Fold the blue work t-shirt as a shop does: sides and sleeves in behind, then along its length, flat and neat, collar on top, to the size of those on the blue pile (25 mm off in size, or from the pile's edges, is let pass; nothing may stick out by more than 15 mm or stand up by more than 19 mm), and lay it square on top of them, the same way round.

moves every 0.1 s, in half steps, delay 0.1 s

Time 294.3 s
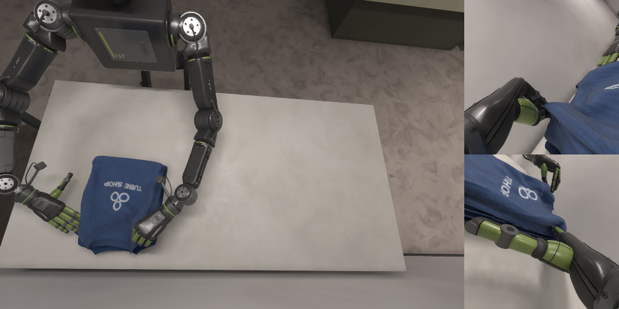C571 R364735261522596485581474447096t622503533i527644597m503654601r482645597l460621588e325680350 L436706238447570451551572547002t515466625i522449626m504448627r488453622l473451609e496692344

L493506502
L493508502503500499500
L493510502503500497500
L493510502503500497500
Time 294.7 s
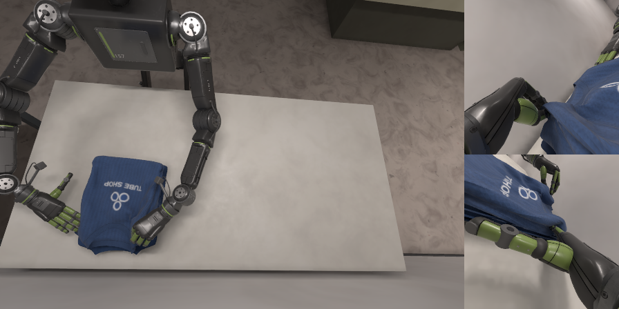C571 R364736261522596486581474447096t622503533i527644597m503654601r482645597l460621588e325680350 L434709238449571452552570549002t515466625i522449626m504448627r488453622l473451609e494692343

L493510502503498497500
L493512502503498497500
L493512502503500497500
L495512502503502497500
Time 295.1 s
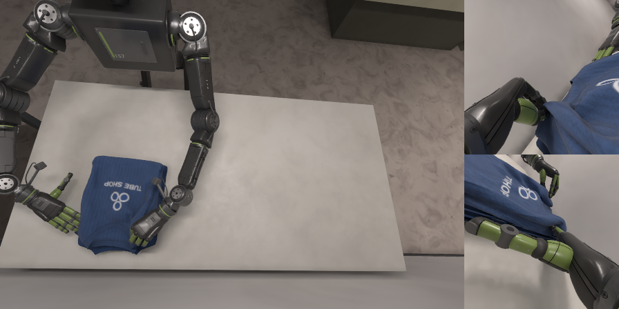C571 R364736261522596485581474447096t622503533i527644597m503654601r482645597l460621588e325680350 L433712237451574454554567551002t515466625i522449626m504448627r488453622l473451609e492691342

L497510503501500496500
L497510503501500496500
L499510504503500497500
L499506502
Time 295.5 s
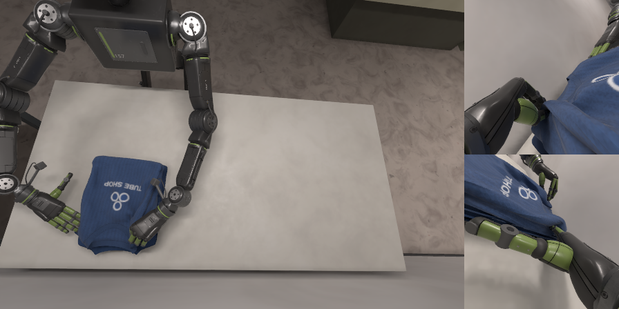C571 R364735261522596485581474447096t622503533i527644597m503654601r482645597l460621588e325680350 L432715237453576456556565552002t515466625i522449626m504448627r488453622l473451609e491691342

hold
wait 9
Li499505498m500501499r500498500l500499500
Li500498500m500498500l500498500
hold
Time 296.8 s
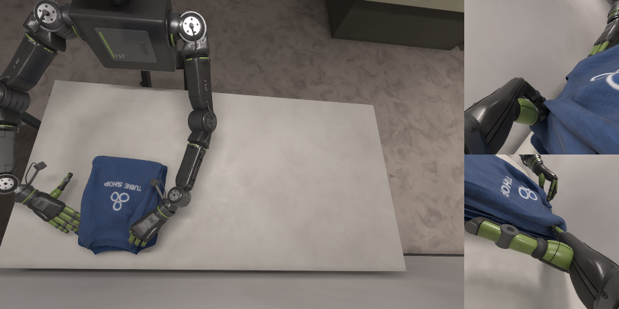C571 R364736261522596486581474447096t622503532i527644597m503654601r482645597l460621588e325680350 L432715237453576456556565552003t515465625i522448626m503447627r488452622l473450609e490691342

Li500498500m501498500r500498500l500498500
Li499498500m501498500r500498500l499497501
Li499498500m501498500l499497501
Li499498500m500498500r500498500l499497501
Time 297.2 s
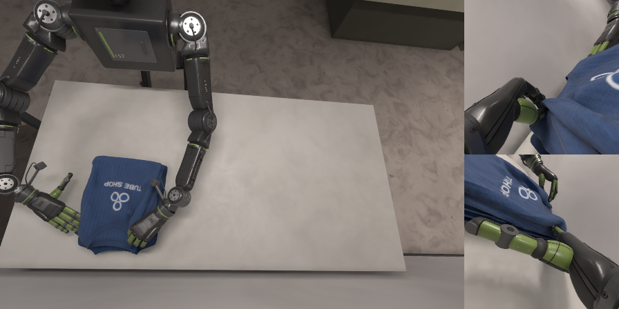C571 R364736261522596485581474447096t622503532i527644597m503654601r482645597l460621588e325680350 L432716237453576456556565552003t515459624i522441627m504441628r488450622l472447610e490691342

Li499498500m500498500r500498500
Li499498500m500498500l500498500
Li499498500m500498500r500498500l500498500
Li499498500m500498500l500498500
Li500498500m500498500r500498500l500497500
Li500498500m500498500r500498500l500497501
Li500498500m500498500l499496501
Li500498500m500498500r501498500l500497500
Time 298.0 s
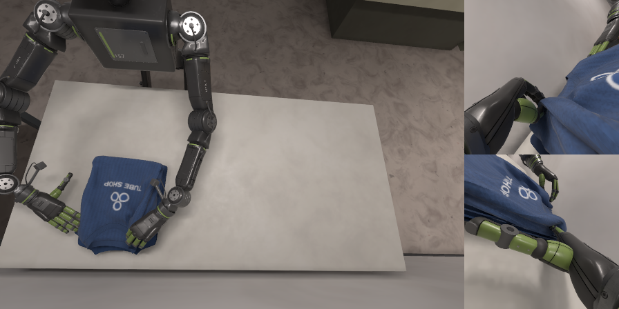C571 R364736261522596486581474447096t622503532i527644597m503654601r482645597l460621588e325680350 L432716237453576456556565552006t516454622i520433628m504434629r488445622l471440611e490691342

Li500498500m500498500
Li500498500m500498500r501498500l500498500
Li500498500m500498500r501498500l500496500
Li500498500m500498500
Li500498500m500498500r500498500l500496500
Li500498500m500498500l500496500
Li500498500m500498500r500498500l500496500
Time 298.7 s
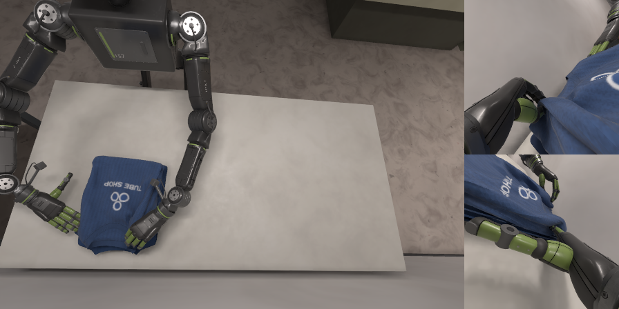C571 R364736261522596485581474447096t622503532i527644597m503654601r482645597l460621588e325680350 L432716237453576456556565552009t516453622i521429628m504429629r489441622l471433611e490691342

Li500498500m500498500r500498500l500496500
Li500498500m500498500l500496500
Li500498500r500498500l500496500
Li500498500m500498500l500496500
Li500498500r500498500l500496500
Li500498500m500498500
Li500498500r500498500l501497500
Li500498500m500498500
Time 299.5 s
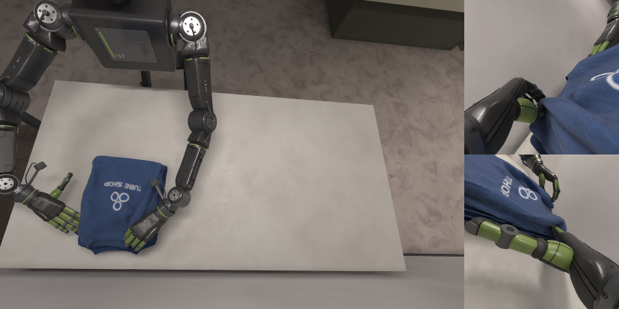C571 R364736261522596486581474447096t622503532i527644597m503654601r482645597l460621588e325680350 L432716237453576456556565552014t516453621i521424628m504425629r489437622l472423611e490691342

Li500498500r500498500l501498499
Lt499519503i500508498m500507497r499495500l500504499
Lt499529503i500500498m500500497r499487500l501498499
Lt499526502m500498497r499488500
Lt500515500
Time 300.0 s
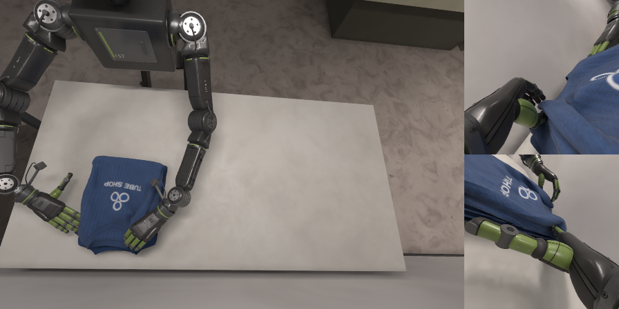C571 R364736261522596485581474447096t622503532i527644597m503654601r482645597l460621588e325680350 L432715237453576456556565552036t515477624i521425626m504426626r488425622l473422610e490691342

Lt500509500
hold
Lt501506500
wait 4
Lt501503501
hold
hold
L503498503t502503501
L505498504
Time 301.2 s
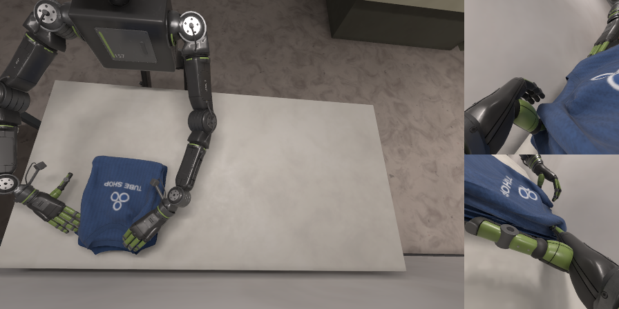C571 R364735261522596485581474447096t622503532i527644597m503654601r482645597l460621588e325680350 L432715237453576456556565552044t515483624i521423626m504424625r488423622l473421610e490691342

L505498504
L505498504
L506498502
L506496502t500504500
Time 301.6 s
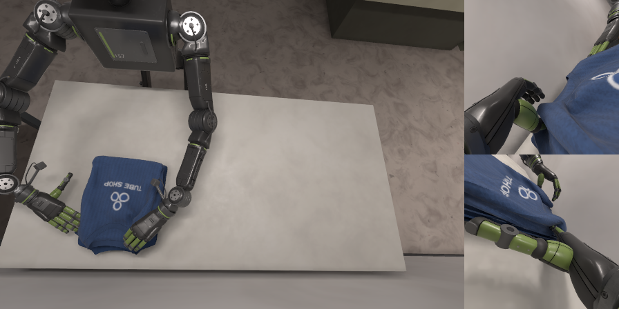C571 R364736261522596485581474447096t622503532i527644597m503654601r482645597l460621588e325680350 L432715237453576456556565552044t516482625i521423626m504424625r488423622l473421610e491691342

L505496504
L507496505
Lt499503499
hold
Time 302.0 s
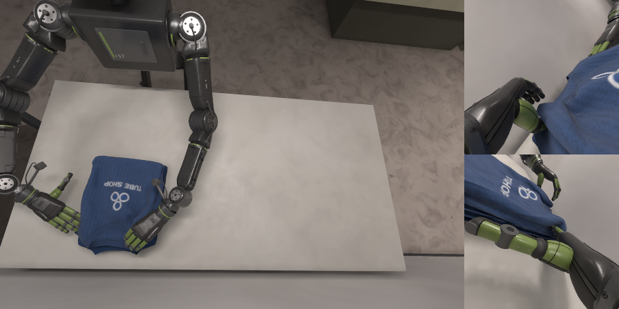C571 R364736261522596486581474447096t622503532i527644597m503654601r482645597l460621588e325680350 L433715237453576456556565552045t516484625i521423626m504424625r488423622l473421610e491691342

hold
Lt499502500
Lt498501500
Lt499497500i500506499m500505500r500505500l500502499
L505496504t499496500
L504494506t500496500i500505500r500505500l500504500e510494497
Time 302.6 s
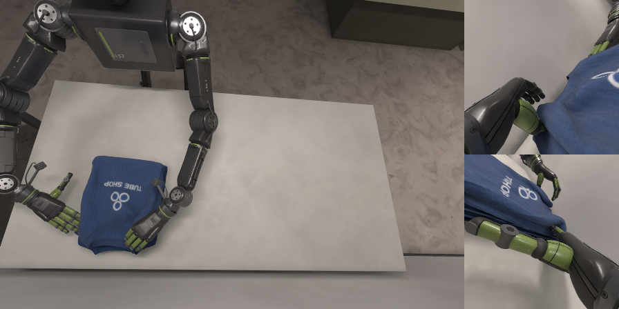C571 R364736261522596486581474447096t622503532i527644597m503654601r482645597l460621588e325680350 L433715237453576456556565552041t515483624i521427625m504426625r488426622l473423609e492691342

L504492506t500496500i500503500m500505500r500506500l500505500e511494498
L504490506i500504500r500506500l500505500e504498499
L504490506t500497500i500504500m500505500r500506500l500505500
L504490506t500497500i500504500m500505500r500506500l500505500
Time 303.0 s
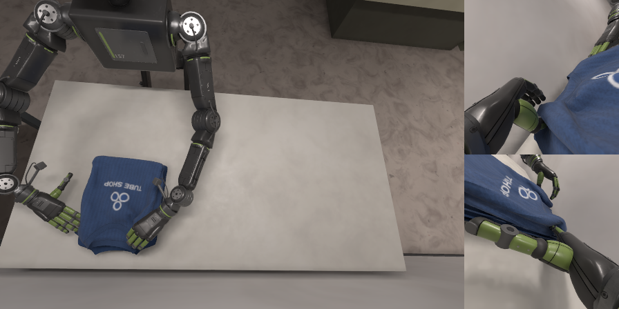C571 R364735261522596485581474447096t622503532i527644597m503654601r482645597l460621588e325680350 L434714238453576456556565552032t515478624i521432625m504432625r488433622l473428609e494690342

L504492506t500496500i500504500m500505500r500506500l500505500
L504494506i500504500m500505500r500506500l500505500
L504492508t500496500i500504500m500505500r500506500l500505500
L504492508t500496500i500504500m500505500r500506500l500505500
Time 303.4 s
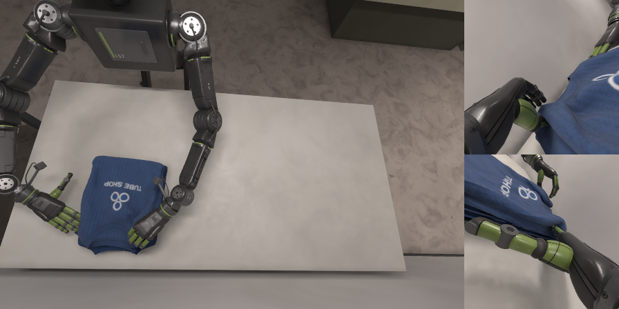C571 R364736261522596486581474447096t622503532i527644597m503654601r482645597l460621588e325680350 L435713239453576456556565552022t515475624i521437625m504438625r488440622l473435609e496691343

L506494506t500496500i500504500m500505500r500506500l500505500
L504494506t500496500i500504500m500505500r500506500l500505500
L504492506t500496500i500504500m500505500r500506499l500505500
L504492506t500496500i500504500m500505500r500506499l500505500
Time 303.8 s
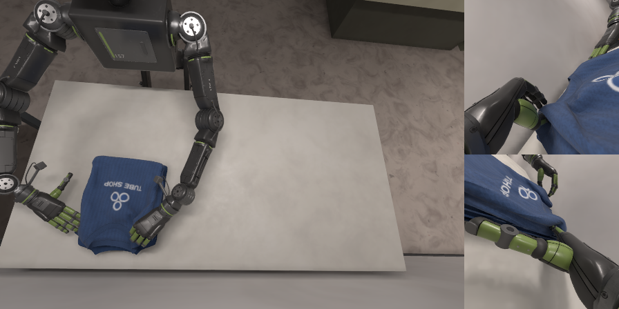C571 R364736261522596486581474447096t622503532i527644597m503654601r482645597l460621588e325680350 L435712239453576456556565552012t515470624i521442625m504445625r488448622l472441609e497691343

Lt500496500i500505500m500505500l500505500
Lt500495500i500505500m500505500l500505500
Lt500495500i500505500m500505500l500505500
Lt500495500i500505499l500504500
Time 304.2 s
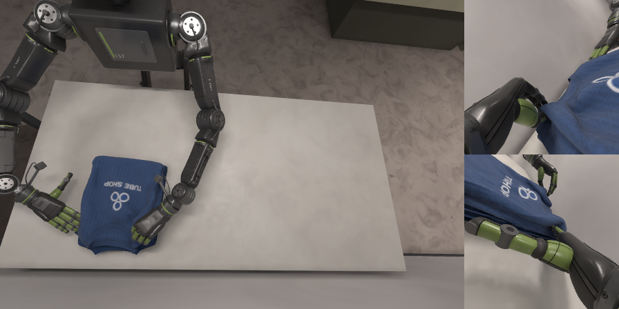C571 R364736261522596486581474447096t622503532i527644597m503654601r482645597l460621588e325680350 L436712240453576456556565552003t515466624i521447626m504450626r488453621l472448609e498691343

Lt500493500i500506499
Lt500495499i500503499
Lt501490497i500506498m500505497
Lt501485495i499508497m500506497
Lt501484495i499509497m501507497
hold
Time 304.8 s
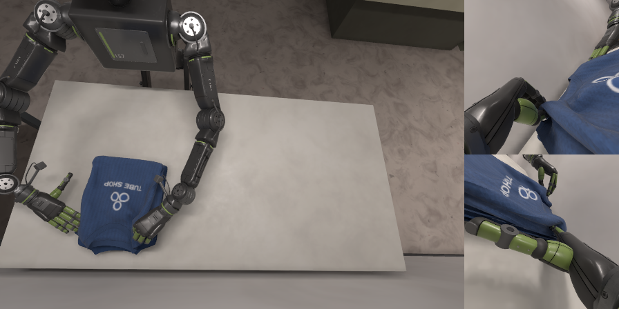C571 R364736261522596486581474447096t622503532i527644597m503654601r482645597l460621588e325680350 L436712240453576456556565552001t515465625i521449626m503451627r488453621l472451609e498691343

hold
L503494503
L505492504
L508490503499500502500
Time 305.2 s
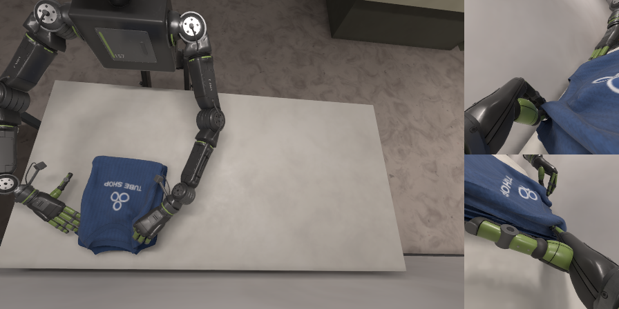C571 R364736261522596486581474447096t622503532i527644597m503654601r482645597l460621588e325680350 L436711240453576456556565552001t515466625i521450626m504451627r488453621l472451609e498691343

L508488503497500501500
L508486503497500501500
L508486503
L508488503499500504500
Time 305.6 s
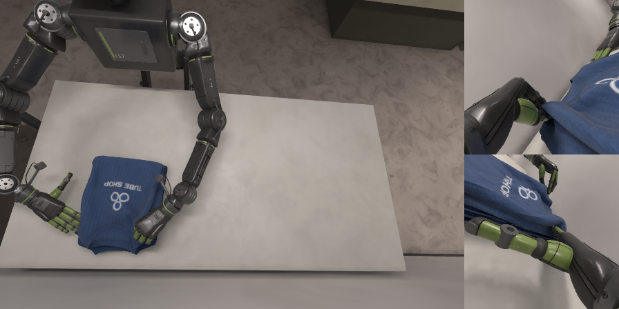C571 R364736261522596485581474447096t622503532i527644597m503654601r482645597l460621588e325680350 L437709240452575455555566551001t515466625i521450626m504451627r488453621l472451609e500691344

L508490503
L505492504
hold
hold
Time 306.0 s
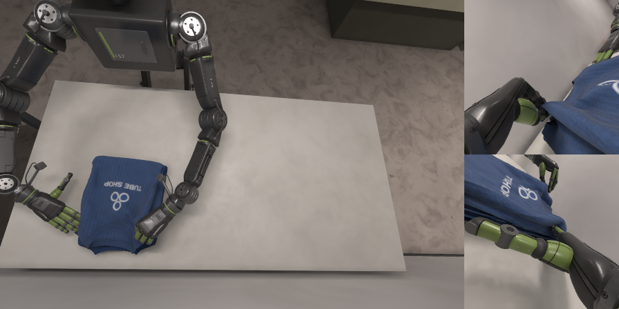C571 R364736261522596485581474447096t622503532i527644597m503654601r482645597l460621588e325680350 L438708240451574455554567551001t515466625i521450626m504451627r488453621l472451609e500691344

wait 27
L504496501497500501500
L508496503497500503500
L511496504496500505500
L514494503494500504500
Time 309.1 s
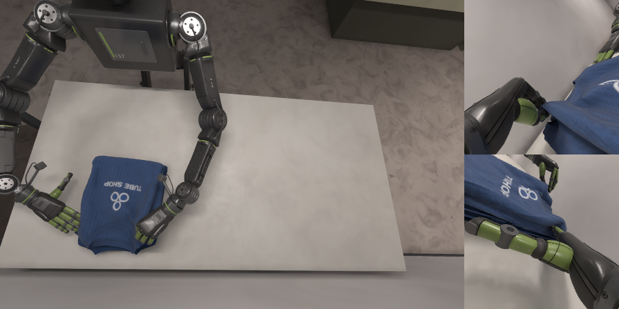C571 R364736261522596486581474447096t622503532i527644597m503654601r482645597l460621588e325680350 L439707240450573453553568550001t515466625i521450626m504451627r488453621l472451609e500692345

L514494503494500504500
L514496503496500505500
L515496501494500506500
L516494502494500506500
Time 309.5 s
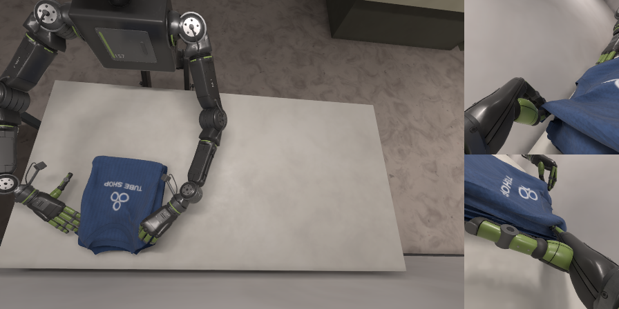C571 R364736261522596485581474447096t622503532i527644597m503654601r482645597l460621588e325680350 L442707239447569451551572547001t515466625i521450626m504451627r488453621l472451609e500694346

L516494503494500506500
L516494503494500506500
L512496502496500505500
L512496502496500505500
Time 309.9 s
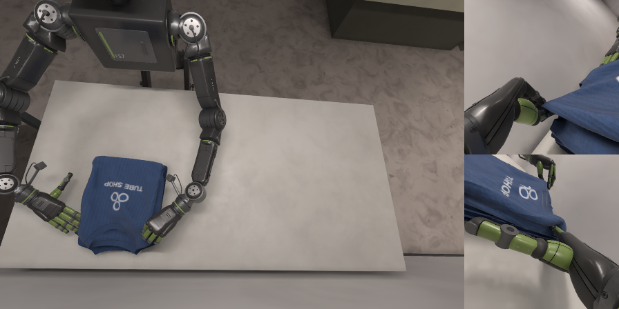C571 R364735261522596485581474447096t622503532i527644597m503654601r482645597l460621588e325680350 L444706239444564448547577544001t515466625i521450626m504451627r488453621l472451609e499696347

L512496502
L510496501497500503500
L508494503
hold
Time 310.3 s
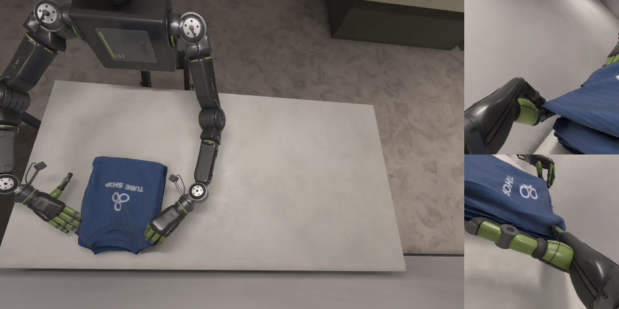C571 R364735261522596485581474447096t622503532i527644597m503654601r482645597l460621588e325680350 L446705239442562446545579542001t515466625i521450626m504451627r488453621l472451609e499696348

hold
L501498503
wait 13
L501500503503500499500
L501506503503500497500
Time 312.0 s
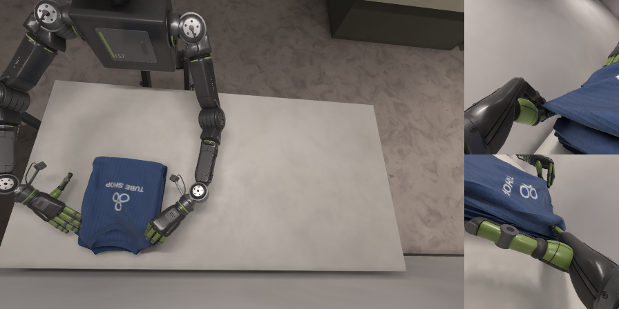C571 R364736261522596485581474447096t622502532i527644597m503654601r482645597l460621588e325680350 L446706239443562447545578542001t515466625i521450626m504451627r488453621l472451609e499696347

L501508503504500495500
L499512502504500495500
L499512502506500494500
L501514503506500494500
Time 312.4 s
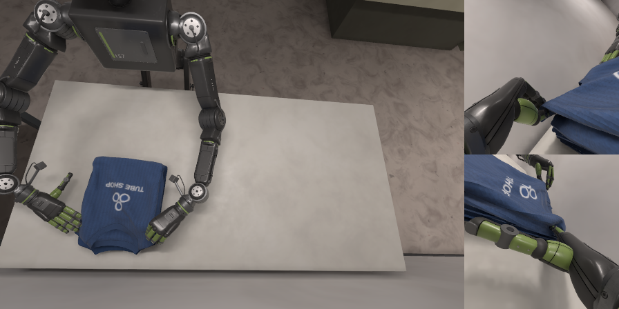C571 R364736261522596485581474447096t622502532i527644597m503654601r482645597l460621588e325680350 L446709239445566449549575545001t515466625i521450626m504451627r488453621l472451609e500695347

L502512501506500494500
L499514502506500494500
L499512502505500493500
L501512504506500494500
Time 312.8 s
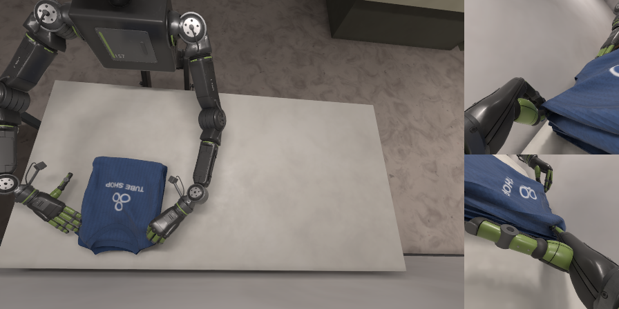C571 R364736261522596485581474447096t622502532i527644597m503654601r482645597l460621588e325680350 L446713239449571452552570548001t515466625i521450626m504451627r488453621l472451609e500694346

L501508503506500496500
L501508503503500497500
hold
L499498502501500498500
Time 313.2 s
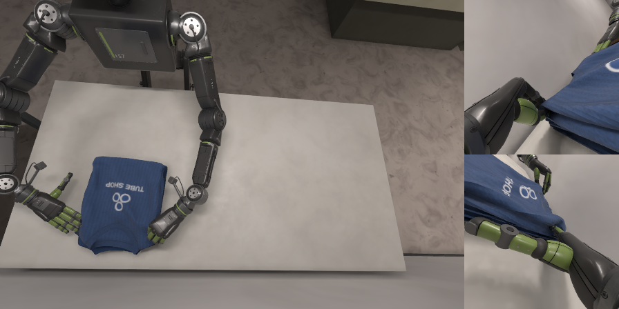C571 R364736261522596486581474447096t622502532i527644597m503654601r482645597l460621588e325680350 L446715239451574454554567551001t515466625i521450626m504451627r488453621l472451609e499693345

hold
L501496503
Lm500506497
Lt501494498i500497500m499495499r498490503l497492502
L501496503t500516500i501472503m499473501r498470504l497476503
